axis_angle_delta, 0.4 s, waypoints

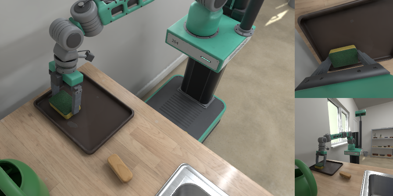R 732 -126 30, 26 0 -97, 0 100 0, 94. Camera 971 395 748, -49 -36 -79, -64 76 6

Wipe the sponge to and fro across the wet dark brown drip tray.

position: 0.6 1.8 0.0; rotation: -0.70 -0.41 -0.59 0.2; gripper: 9.4
